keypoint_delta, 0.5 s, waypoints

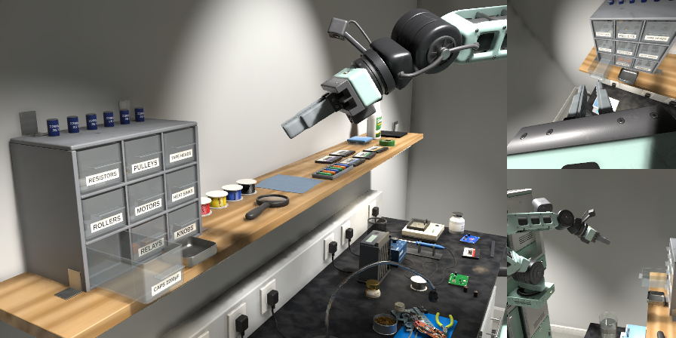R 55 102 697, -85 53 -5, -4 2 100, 18. Camera 360, 0 23 97, 100 2 0

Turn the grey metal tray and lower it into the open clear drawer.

R337592536560571571595569564
